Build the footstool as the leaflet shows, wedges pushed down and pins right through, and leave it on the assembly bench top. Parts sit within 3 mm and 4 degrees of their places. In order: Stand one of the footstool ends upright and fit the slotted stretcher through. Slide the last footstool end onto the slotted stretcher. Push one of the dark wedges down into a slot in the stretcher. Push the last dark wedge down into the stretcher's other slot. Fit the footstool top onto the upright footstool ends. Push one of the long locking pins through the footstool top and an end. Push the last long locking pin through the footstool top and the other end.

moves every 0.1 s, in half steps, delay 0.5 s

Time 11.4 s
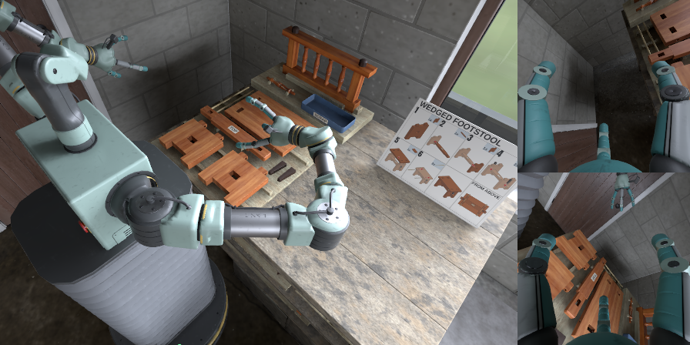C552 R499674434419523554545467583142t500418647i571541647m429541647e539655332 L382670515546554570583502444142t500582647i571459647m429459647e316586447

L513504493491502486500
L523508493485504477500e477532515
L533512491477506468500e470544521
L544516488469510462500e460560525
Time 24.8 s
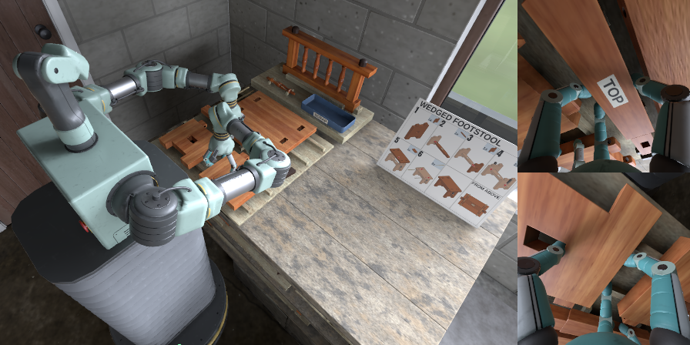C552 R470737445493600494430499571076t500436646i527524645m470524645e513675390 L477738492500600500571500570049t500550646i517483643m485483643e406670490

R514430450533440482500e550458446 L462442484
R521440448537442484500e556470428 L451446482
R530446448542444485500e560478411 L444452480m501526492
R533452446544446486500e559484397 L453460482
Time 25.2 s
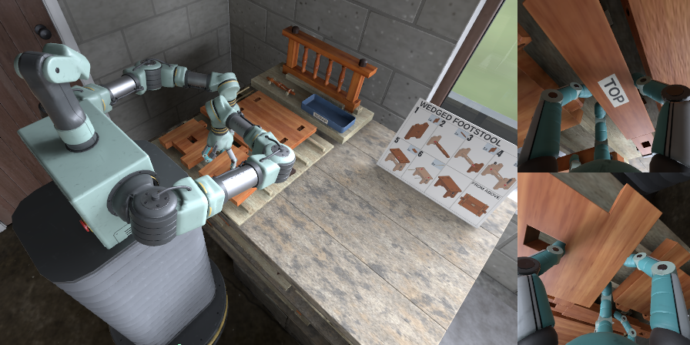C552 R470725442498600500421498562076t500436646i527524645m470523645e517666389 L476735491500600500571500570049t500551646i518484643m484484643e405667491

R535454447546446488500e563492376 L468474486
R540458448547446492500e556504356
R544464449548448494500e553518333
R550474450549450499500e541532307
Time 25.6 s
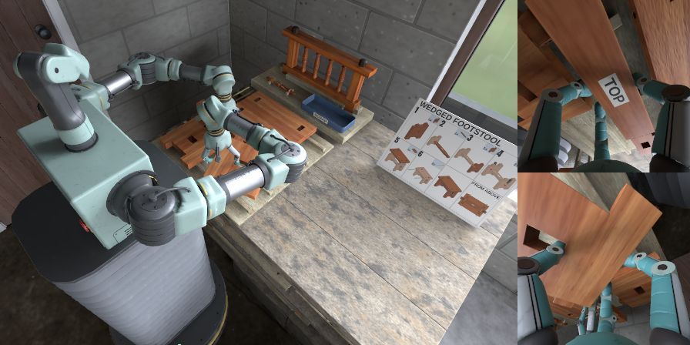C552 R472715436503598518406496534076t500436646i527524645m470523645e525661379 L470727489500600501571499570049t500552646i518485643m485484643e398663494

R555484451552452503500e523538290
R561492454553452507500
R564496455554452511500
R565498459552456511500
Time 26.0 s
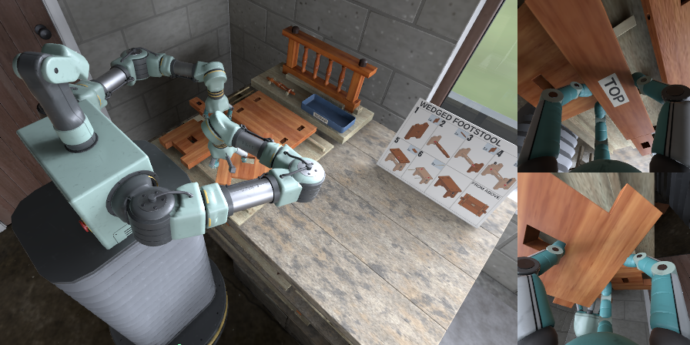C552 R478709429498591542400496505076t500436646i527524645m470523645e534661358 L465724487500600500571499570049t500552646i518485643m485484643e395661496

R560498466548464512500
R558498473543470511500
R554500478539474510500e475516426
R555502482537476510500e474534446
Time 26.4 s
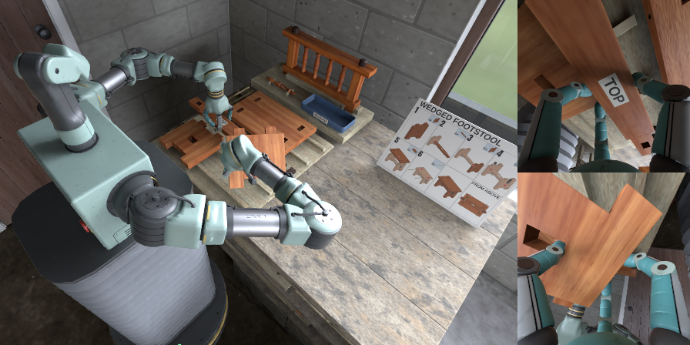C552 R485707423481576562403495477076t500436645i527524645m470523645e537667325 L465724487500600500571500570049t500552646i518485643m485484643e395661496

R553504482536478513500e473550461
R553504482536478515500e472562475
R561508480539474520500e470580492
R571510478544470525500e473588516
